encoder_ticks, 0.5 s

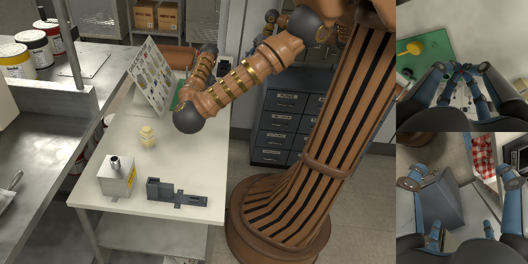R joints -73 -48 77 122 47 -96 58, 459 -488 99, 10 1 -100, 73 -68 7, 195, tips 0 -110 179, 109 0 179, 0 109 179, -109 0 179. L joints 55 54 -107 125 43 -92 39, 525 109 109, 17 -5 -98, -83 53 -17, 10, tips 0 13 179, 15 1 179, 0 -16 179, -14 0 178. Torso joints 448. Base. Camera -80 1126 926, 39 -65 -65, -84 -54 4
1214,1497,2927,3433,2583,951,2711,195,0,-110,179,109,0,179,0,109,179,-109,0,179,2671,2664,835,3467,2538,1000,2495,10,0,13,179,15,1,179,0,-16,179,-14,0,178,448,0,0,2048

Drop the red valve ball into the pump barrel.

1211,1497,2929,3432,2584,950,2712,195,0,-110,179,109,0,179,0,109,179,-109,0,179,2906,2756,701,3618,2336,1107,2467,0,0,3,173,-2,0,170,1,-1,171,-1,0,171,447,0,0,2048
